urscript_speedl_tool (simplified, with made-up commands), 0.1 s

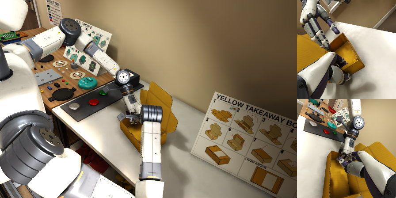R 1 660 720, -4 98 20, -16 -20 97, 25, tips 54 65 109, 28 110 122, 2 98 133, -16 84 128, -33 66 111. L -42 744 829, 0 100 0, -58 1 81, 10, tips 14 -34 124, 21 -58 125, 4 -59 125, -13 -59 122, -27 -59 109. Base. Camera 1575, 4 59 81, 100 -6 0

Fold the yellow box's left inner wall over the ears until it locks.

right: speedl(in_tool([0.000, 0.000, 0.000, 0.00, 0.00, 0.00]), a=5)
right: rq_move(173)
right: set_thumb([-0.049, 0.071, -0.075])
right: set_index([0.000, 0.000, 0.000])
right: set_middle([-0.007, 0.050, -0.056])
right: set_ring([0.006, -0.010, 0.007])
right: set_little([0.005, 0.094, -0.086])
left: speedl(in_tool([0.000, 0.000, 0.000, 0.00, 0.00, 0.00]), a=5)
left: rq_move(255)
left: set_thumb([0.000, 0.000, 0.000])
left: set_index([0.000, 0.000, 0.000])
left: set_middle([0.000, 0.000, 0.000])
left: set_ring([0.000, 0.000, 0.000])
left: set_little([0.000, 0.000, 0.000])
set_base([0.000, 0.000, 0.00])
